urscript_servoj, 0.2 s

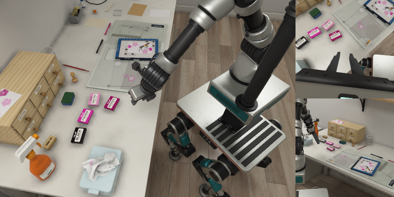R joints -79 31 3 106 -38 45 -68, 210 480 132, 42 1 -91, -4 -100 -3, 38. Torso joints 151. Camera -300 795 900, 50 -36 -79, -58 -81 0
servoj([-1.3702, 0.5479, 0.0562, 1.8434, -0.6692, 0.7899, -1.1856])
rq_move(178)
set_torso([0.151])

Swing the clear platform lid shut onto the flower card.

servoj([-1.3246, 0.5328, -0.0040, 1.9002, -0.5867, 0.8181, -1.0546])
rq_move(188)
